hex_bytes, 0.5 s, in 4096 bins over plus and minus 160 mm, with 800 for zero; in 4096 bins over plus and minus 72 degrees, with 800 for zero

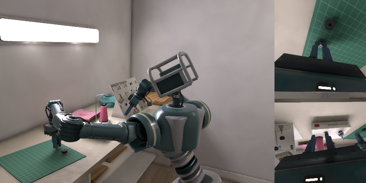R -51 420 1305, -52 85 10, -18 0 -98, 31. L -401 528 1060, 0 100 0, -49 0 -87, 15. Base. Camera 553, 1 21 98, 100 -3 0

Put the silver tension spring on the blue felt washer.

800800800800800800B8D7F880A78D800800800E83800800800
